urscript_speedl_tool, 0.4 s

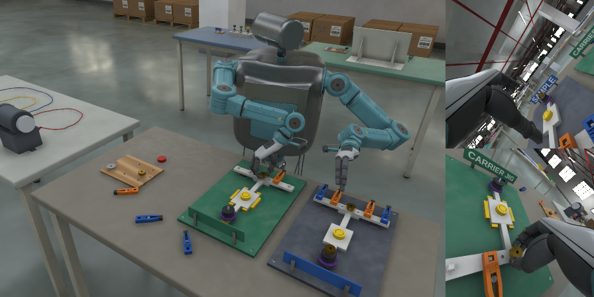R 164 698 1002, 0 100 -1, -98 0 -21, 19, tips 14 29 124, 24 63 125, 6 62 125. L 383 617 832, -13 71 -69, 39 68 62, 96, tips 15 12 123, 21 -106 124, 4 -106 125. Base. Camera 748, 1 51 86, 100 -2 0

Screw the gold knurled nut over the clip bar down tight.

speedl(in_tool([-0.001, -0.002, -0.002, -0.02, 0.01, 0.23]), a=5) # right
rq_move(244) # right
set_thumb([0.000, 0.000, 0.000]) # right
set_index([0.000, 0.000, 0.000]) # right
set_middle([0.000, 0.000, 0.000]) # right
speedl(in_tool([0.000, 0.000, 0.000, 0.00, 0.00, 0.00]), a=5) # left
rq_move(0) # left
set_thumb([0.000, 0.000, 0.000]) # left
set_index([0.000, 0.000, 0.000]) # left
set_middle([0.000, 0.000, 0.000]) # left
set_base([0.000, 0.000, 0.000])
